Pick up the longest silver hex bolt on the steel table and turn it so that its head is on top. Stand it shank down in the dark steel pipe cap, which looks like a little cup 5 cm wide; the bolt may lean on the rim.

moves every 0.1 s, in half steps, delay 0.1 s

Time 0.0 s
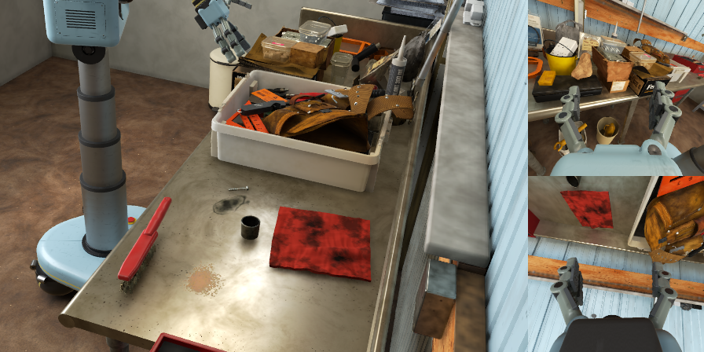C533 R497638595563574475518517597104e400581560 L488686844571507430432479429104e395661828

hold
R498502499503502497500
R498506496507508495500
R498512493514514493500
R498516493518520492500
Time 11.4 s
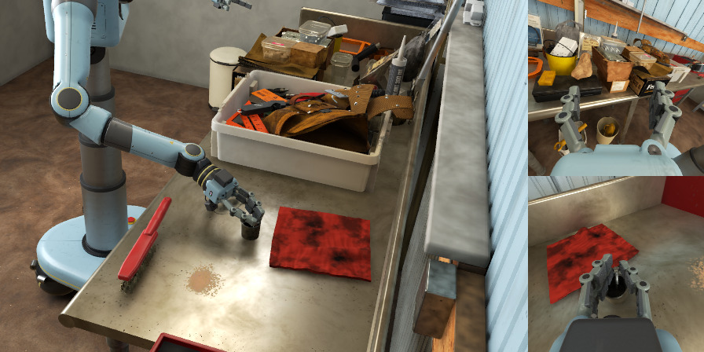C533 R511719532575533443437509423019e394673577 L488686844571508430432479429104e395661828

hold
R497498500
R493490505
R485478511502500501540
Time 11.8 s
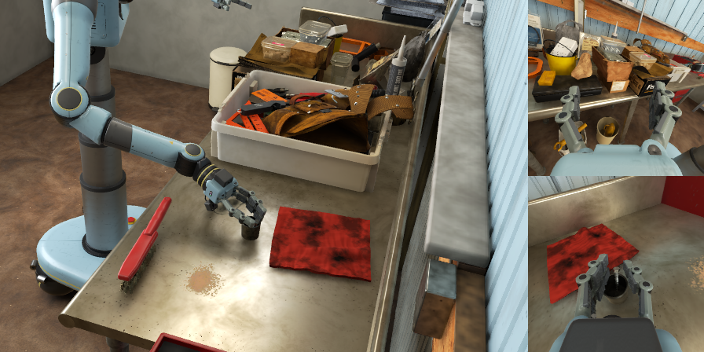C533 R510719532575533443437509423026e393672576 L488686844571508430432479429104e395661828

R480460517506500505540
R475446520509500511540
R475434523511498515530
R476430522511498518500
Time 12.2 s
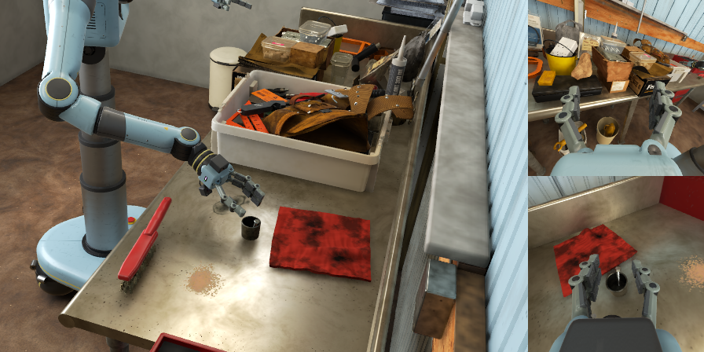C533 R506710535573539444436509423060e389665569 L488686844571507430432479430104e395661828

R483438517511498515500
R490454512509500511500
R498474506505500507500
hold
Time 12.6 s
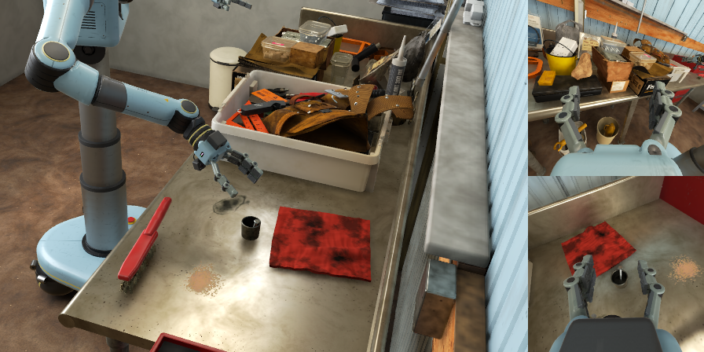C533 R503698538570548447436509423070e391639556 L488686844571507430432479429104e395661828

hold
hold
hold
hold
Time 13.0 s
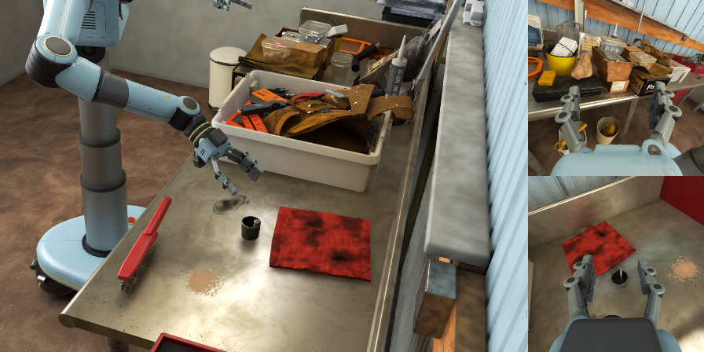C533 R503698538570549447436508423070e392636555 L488686844571508430432479429104e395661828

hold
hold
hold
hold
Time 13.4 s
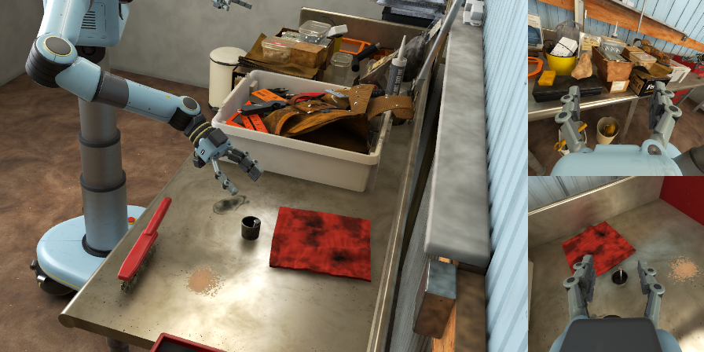C533 R503698538570549447436508423070e392636555 L488686844571508430432479429104e395661828

done
